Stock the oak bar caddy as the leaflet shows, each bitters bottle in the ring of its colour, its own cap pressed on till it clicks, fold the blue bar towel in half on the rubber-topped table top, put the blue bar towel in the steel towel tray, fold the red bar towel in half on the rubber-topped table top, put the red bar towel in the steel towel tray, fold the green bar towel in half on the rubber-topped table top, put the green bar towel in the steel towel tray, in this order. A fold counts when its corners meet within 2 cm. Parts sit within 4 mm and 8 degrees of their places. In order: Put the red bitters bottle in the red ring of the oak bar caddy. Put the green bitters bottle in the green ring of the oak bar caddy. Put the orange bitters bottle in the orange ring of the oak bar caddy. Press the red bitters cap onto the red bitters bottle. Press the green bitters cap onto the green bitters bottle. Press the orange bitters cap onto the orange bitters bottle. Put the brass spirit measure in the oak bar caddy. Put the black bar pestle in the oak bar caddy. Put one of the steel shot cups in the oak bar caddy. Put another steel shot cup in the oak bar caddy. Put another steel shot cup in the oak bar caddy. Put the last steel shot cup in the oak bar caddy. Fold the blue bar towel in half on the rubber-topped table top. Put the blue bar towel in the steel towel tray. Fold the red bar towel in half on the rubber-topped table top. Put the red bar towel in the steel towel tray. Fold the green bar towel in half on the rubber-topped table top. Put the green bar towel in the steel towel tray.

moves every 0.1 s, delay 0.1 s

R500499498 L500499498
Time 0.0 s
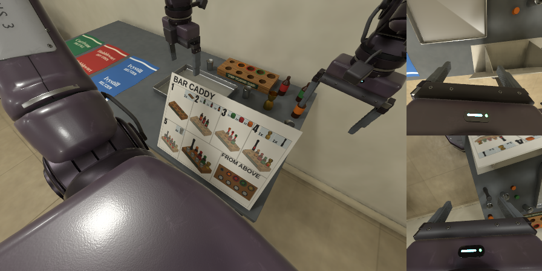C554 R579575317500600500433500574110e563491234 L488576374500600500567500426110e438497317 E548554

R500498498 L500498498
R500494498e500497503 L500494498e503495502
R500489498e500491503 L500488498e502489502
R500484498e500486503 L499484498e502485502
R500481498e500484503 L499480498e503482502
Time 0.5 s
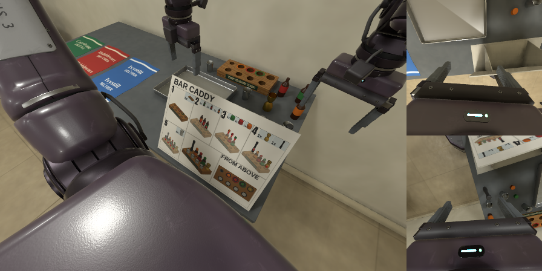C554 R579575317500600500433500574110e563492233 L488576374500600500567500426110e438497317 E548554

R499476498e499482503 L500476499e504479501
R499475499e499481502 L500475499e504478501
R500476499e499481503 L500476498e503479501
R500479498e500482503 L500478498e502480502
R500480498e500482503 L500479498e503480502
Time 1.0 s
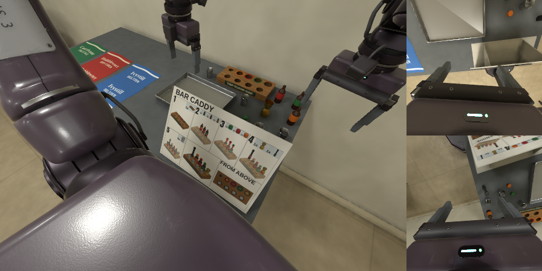C554 R578573317500600500433500574110e562492233 L488574374500600500567500426110e439497316 E548554

R500480498e500482503 L500479498e503480502
R500480498e500482503 L500480498e502480502
R500479498e500482503 L500479498e502480502
R500478498e500482503 L500478498e503480502
R500479498e500482503 L500479498e503480502
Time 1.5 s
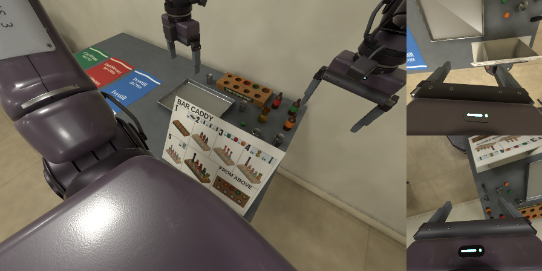C554 R579573317500600500433500574110e562492233 L488574374500600500567500426110e438497316 E548554

R500479498e500482503 L499479498e503480502
R500480498e500482503 L499480498e502481503
R500480498e500482503 L500479498e502480503
R500480498e500482503 L500479498e503480502
R500480498e500483503 L500479498e503480502
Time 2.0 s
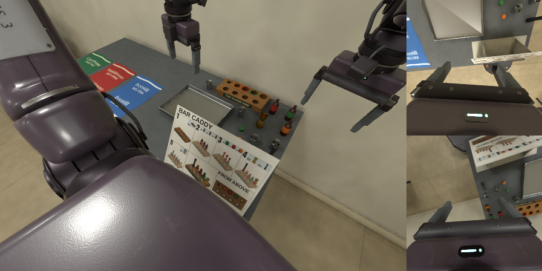C554 R579573317500600500433500574110e562492233 L488574374500600500567500426110e438497316 E548554

R500479498e500482503 L500479498e503480502
R499479498e500482503 L500478498e503480502
R499480498e500482503 L500479498e503480503
R500480498e500482503 L500480498e503480503
R500480498e500482504 L500480498e503480503
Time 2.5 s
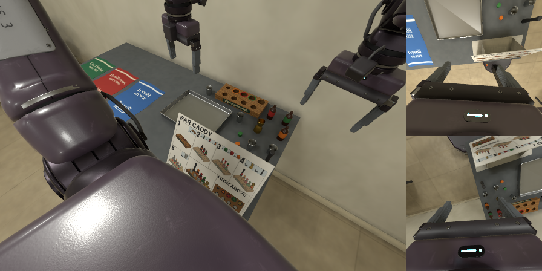C554 R578573317500600500433500574110e562492233 L488574374500600500567500426110e438497316 E548554

R500482498e501483504 L499482498e502481503
R500487498e502486504 L499487498e501484504
R500492498e501492504 L500492498e502491504
hold
hold
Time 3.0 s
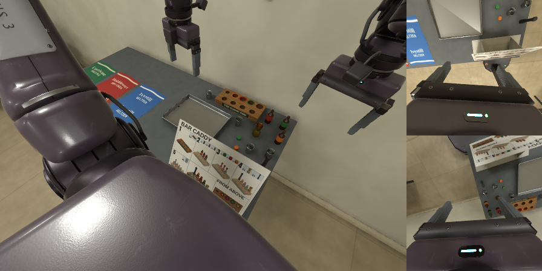C554 R578575317500600500433500574110e563491233 L488577374500600500567500426110e438497317 E548554

hold
hold
hold
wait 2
R500501497501502501500
R500504496501504503500
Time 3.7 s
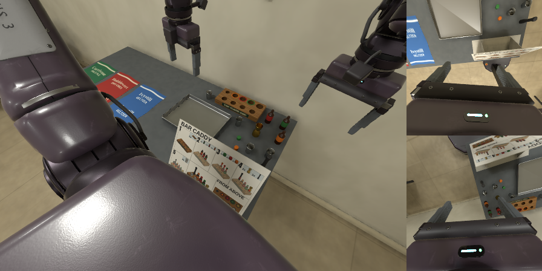C554 R578575317500600500433500574110e563491233 L488576374500600500567500426110e438497317 E548554

R501506496501506505500
R501508495501508506500
R500511494500509507500
R500512493500511508500
R500513493501514509500
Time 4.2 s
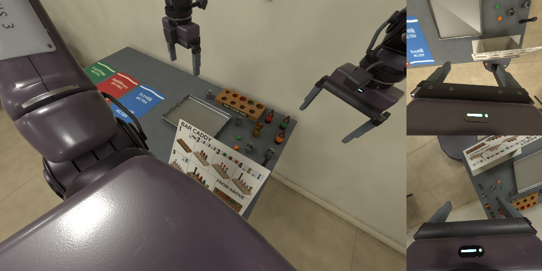C554 R579580315489599502445493583110e571493232 L488576374500600500567500426110e438497317 E548554

R500515492500515510500
R501517491499517511500
R501518490499519513500
R501519488499521514500
R502520487497522514500
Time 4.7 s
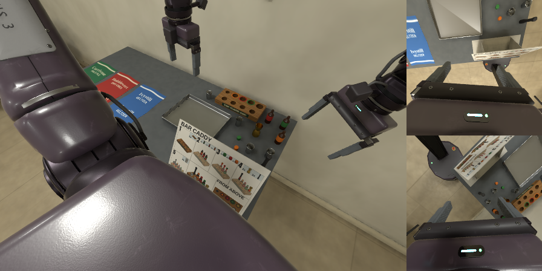C554 R579590311470595508477485596110e587500227 L488576374500600500567500426110e438497316 E548554

R502520486496524515500
R502521485495526516500
R503522483494527516500
R505522482492528517500
R506523480491530518500
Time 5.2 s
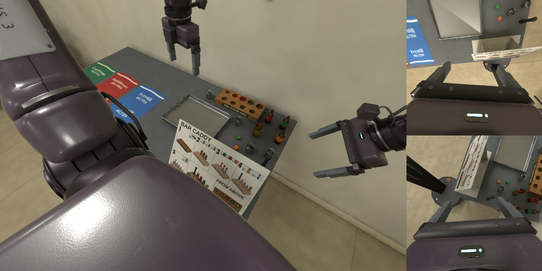C554 R580602304449584519529496596110e606515215 L488576374500600500567500426110e437497317 E548554

R507524478490531517500
R509524475488531517500
R510524473487532518500e514539461
R512526470486533518500e511541455
R513527466485533518500e504538454
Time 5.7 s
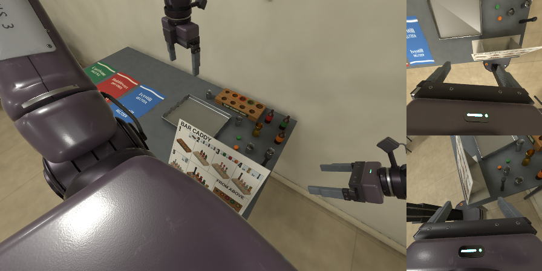C554 R585615292440571536574532560110e618535195 L487576374500600500567500426110e437497317 E548554

R514527463484533517500e499532453
R515527460483534517500e493527452
R515527456482534516500e487521452
R514527452481534515500e483518452
R513526449481534515500e479513453 L499499499
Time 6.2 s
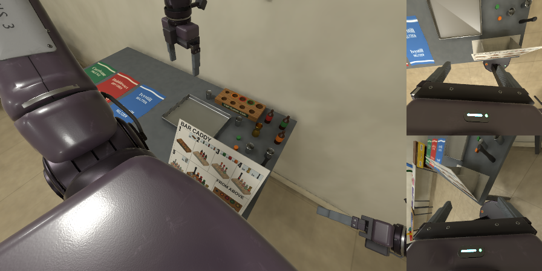C554 R594631270447567552575566491110e615552167 L487576374500600500567500426110e437497317 E548554

R512525446481534514500e476506455
R511523444481533512500e474500459
R510521442481532511500
R508518439481531510500
R506515438481531508500
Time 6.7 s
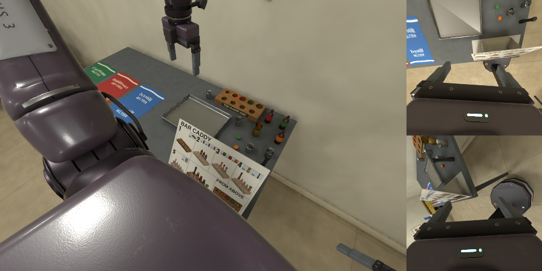C554 R600644240465576555531565430110e601554142 L488576375500600500567500426110e438497318 E548554

R505512438481530507500e470481474 Le501500501
R503509438481528506500e473477480
R501506439482527504500e474473485
R501501443483525503500e474473486
R499498444484523502500e476475492
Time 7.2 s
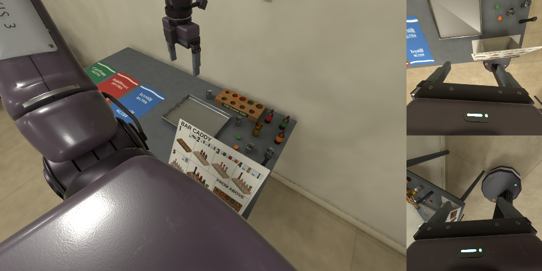C554 R603649206483590540478536409110e584543128 L488576375500600500567500426110e438497318 E548554

R499496448485522501500e478473494
R497494451485520500500e480475497
R497492455486517499500e483477500
R497491459488516499500e485478502
R497491465489514498500e487479503
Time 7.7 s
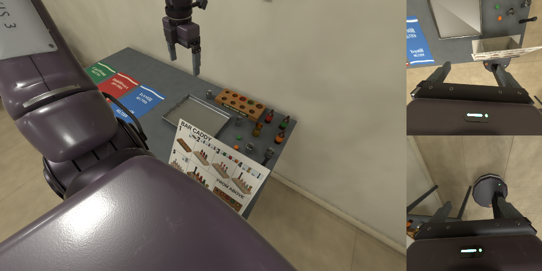C554 R602646179494598518444512418110e571528125 L488576375500600500567500426110e438497318 E548554

R498491469490512498500e490482504
R498491474492510498500e491485504
R498492478493508499500e494487504
R497493483495506499500e495490504
R498495488496504499500
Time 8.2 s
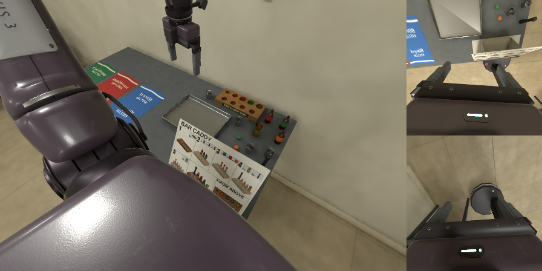C554 R601642164499600503428501430110e565518127 L488576375500600500567500426110e438497318 E548554

R498497493497503499500
R499498496
hold
hold
hold
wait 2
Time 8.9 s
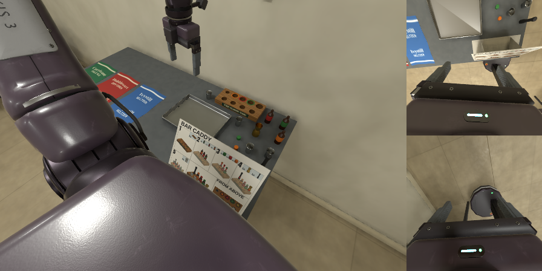C554 R601641162500600500426500433110e563516128 L488576375500600500567500426110e438497318 E548554

R498500499
hold
hold
L497502497
L493505495500500500495
L488510492
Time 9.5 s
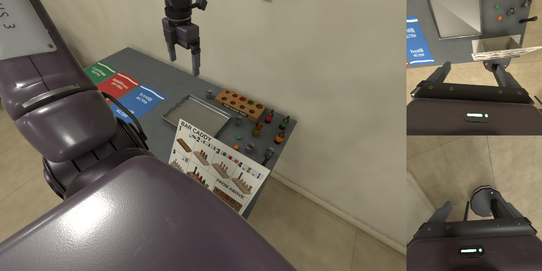C554 R601641162500600500426500433110e563516128 L487577374500600500567500426110e438497318 E548554

L483515488500500500489
L478521484e481504488
L474524482500500500482e480503484
L472526479e476508485
L472528479500500500494e475512486
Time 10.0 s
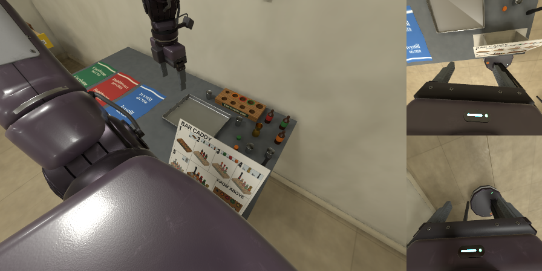C554 R601641162500600500426500433110e563516128 L476587367500600500567500426092e428500313 E548554

L472528479e478510484
L472527479500500500494
L472527479
L472527479500500500493
L471527479
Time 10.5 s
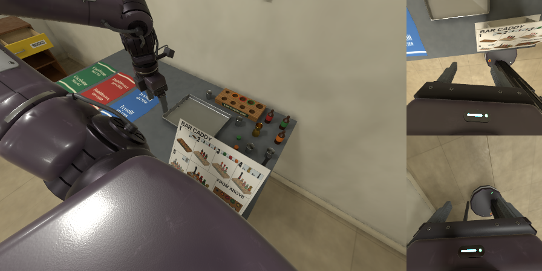C554 R601640162500600500426500433110e564516128 L461603356500600500567500426074e416506304 E548554

L471527479500500500494
L472527479e490504483
L474525480500500500496
L478521484
L482517487
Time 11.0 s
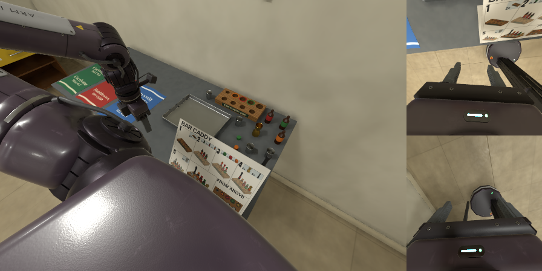C554 R601641162500600500426500433110e564516128 L447618345500600500567500426063e411507295 E548554

L487512491
L492507494
hold
hold
hold
